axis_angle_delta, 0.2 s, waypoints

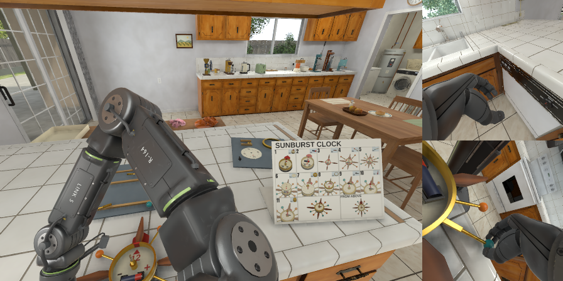R 418 -184 31, 34 3 -94, -55 81 -17, 15, tips 13 24 104, 20 51 106, 5 52 105, -8 34 49, -17 32 45. L 601 182 115, 6 -48 -87, -95 -30 10, 32, tips 13 -17 105, 20 -61 105, 5 -62 105, -8 -34 55, -18 -33 50. Base. Head -80 29. Camera 71 -89 575, 16 -86 -48, -98 -18 0

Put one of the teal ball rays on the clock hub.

right position: -0.2 -0.4 0.0; rotation: 0.21 -0.98 -0.01 0.4; gripper: 0.0; thumb: 0.2 1.5 -0.5; index: -0.2 -0.9 -0.3; middle: 0.0 -0.6 -0.2; ring: 0.0 -0.1 0.0; little: 0.0 0.0 0.0
left position: 0.0 0.0 0.0; gripper: 3.2; thumb: -0.1 0.1 0.0; index: 0.0 0.0 0.0; middle: 0.0 0.0 0.0; ring: 0.0 0.0 0.0; little: 0.0 0.0 0.0
base: 0.0 0.0 0.0
